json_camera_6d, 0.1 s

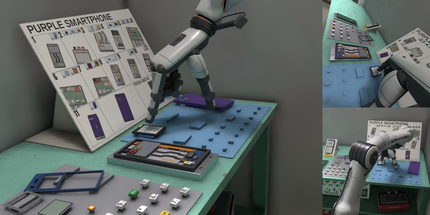R 45 6 930, 9 95 31, -95 18 -27, 97, tips 22 -15 175, 22 144 178, 9 62 105, -14 57 93, -30 56 84. Base. Camera 1098, -5 -95 -30
{"arm": {"position": [0.045, 0.006, 0.930], "rotation": [0.314, 0.271, -0.910, -0.946, 0.176, -0.274], "gripper": 0.097, "thumb": [0.022, -0.015, 0.175], "index": [0.022, 0.144, 0.178], "middle": [0.009, 0.062, 0.105], "ring": [-0.014, 0.057, 0.093], "little": [-0.030, 0.056, 0.084]}, "base": [0.000, 0.000, 0.000]}

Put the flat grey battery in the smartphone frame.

{"arm": {"position": [0.045, 0.003, 0.928], "rotation": [0.313, 0.269, -0.911, -0.946, 0.176, -0.273], "gripper": 0.097, "thumb": [0.022, -0.015, 0.175], "index": [0.022, 0.149, 0.175], "middle": [0.009, 0.061, 0.105], "ring": [-0.014, 0.057, 0.094], "little": [-0.030, 0.056, 0.084]}, "base": [0.000, 0.000, 0.000]}
